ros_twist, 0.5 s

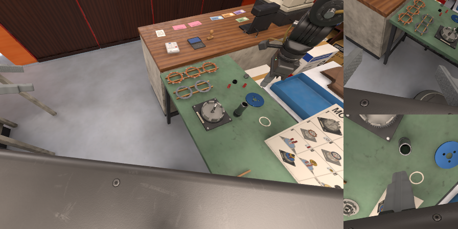R 537 -331 278, 0 1 -100, 95 -31 0, 0. L 360 485 392, 65 -55 -53, -62 -78 5, 110. Base. Camera 117 8 671, 51 5 -86, 11 -99 0

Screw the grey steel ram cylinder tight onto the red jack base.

right_twist: {linear: {x: 0.014, y: -0.003, z: -0.176}, angular: {x: 0.00, y: 0.00, z: -0.02}}
right_gripper: {position: 0.058}
left_twist: {linear: {x: 0.000, y: 0.000, z: 0.000}, angular: {x: 0.00, y: 0.00, z: 0.00}}
left_gripper: {position: 0.110}
cmd_vel: {linear: {x: 0.000, y: 0.000}, angular: {z: 0.000}}
